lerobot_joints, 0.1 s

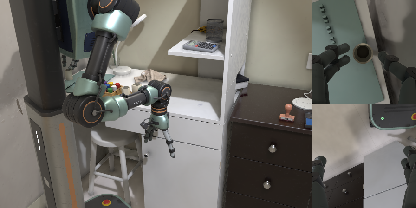R joints -40 9 128 7 -88 -85, 204 -259 763, 0 0 -100, 0 100 0, 126, tips 0 -75 146, 12 74 147, -12 74 147. L joints 10 57 53 49 -102 -110, 285 670 843, -40 -8 -91, -19 98 0, 48, tips 0 33 145, 12 -32 146, -12 -32 147. Torso joints 749. Base. Camera -497 -1093 1462, 57 70 -43, 77 -64 -2
{"right_j1.pos": -39.9, "right_j2.pos": 8.7, "right_j3.pos": 128.4, "right_j4.pos": 6.7, "right_j5.pos": -88.2, "right_j6.pos": -84.6, "right_grip.pos": 100, "right_thumb_x.pos": 0.0, "right_thumb_y.pos": -74.9, "right_thumb_z.pos": 145.6, "right_index_x.pos": 11.5, "right_index_y.pos": 73.6, "right_index_z.pos": 146.7, "right_middle_x.pos": -11.5, "right_middle_y.pos": 73.6, "right_middle_z.pos": 146.7, "left_j1.pos": 9.6, "left_j2.pos": 57.3, "left_j3.pos": 52.9, "left_j4.pos": 49.3, "left_j5.pos": -101.9, "left_j6.pos": -110.5, "left_grip.pos": 38, "left_thumb_x.pos": 0.0, "left_thumb_y.pos": 32.8, "left_thumb_z.pos": 145.3, "left_index_x.pos": 11.5, "left_index_y.pos": -31.9, "left_index_z.pos": 146.5, "left_middle_x.pos": -11.5, "left_middle_y.pos": -32.1, "left_middle_z.pos": 146.7, "t1.pos": 749.4, "forward.pos": 0.0, "left.pos": 0.0, "turn_left.pos": 0.0}

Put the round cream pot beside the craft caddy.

{"right_j1.pos": -39.9, "right_j2.pos": 8.7, "right_j3.pos": 128.4, "right_j4.pos": 6.7, "right_j5.pos": -88.2, "right_j6.pos": -84.6, "right_grip.pos": 100, "right_thumb_x.pos": 0.0, "right_thumb_y.pos": -74.9, "right_thumb_z.pos": 145.6, "right_index_x.pos": 11.5, "right_index_y.pos": 73.6, "right_index_z.pos": 146.8, "right_middle_x.pos": -11.5, "right_middle_y.pos": 73.6, "right_middle_z.pos": 146.8, "left_j1.pos": 10.0, "left_j2.pos": 56.7, "left_j3.pos": 52.1, "left_j4.pos": 48.5, "left_j5.pos": -101.4, "left_j6.pos": -110.8, "left_grip.pos": 38, "left_thumb_x.pos": 0.0, "left_thumb_y.pos": 33.0, "left_thumb_z.pos": 145.3, "left_index_x.pos": 11.5, "left_index_y.pos": -32.1, "left_index_z.pos": 146.5, "left_middle_x.pos": -11.5, "left_middle_y.pos": -32.3, "left_middle_z.pos": 146.7, "t1.pos": 749.4, "forward.pos": 0.0, "left.pos": -0.1, "turn_left.pos": 0.0}
